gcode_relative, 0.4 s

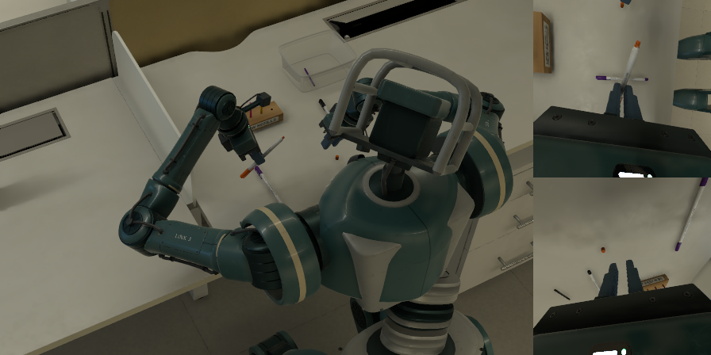R 406 -125 73, 34 17 -93, -6 98 16, 16. L 414 63 112, -9 -40 -91, -98 18 1, 8. Base. Camera -682 635 1466, 58 -31 -76, -47 -88 0

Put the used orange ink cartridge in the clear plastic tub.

T1 G91 G1 X-6.3 Y67.8 Z81.3 A25.5 B1.1 C-10.3 S15.9
T2 G91 G1 X0.0 Y0.0 Z0.0 A0.0 B0.0 C0.0 S0.0
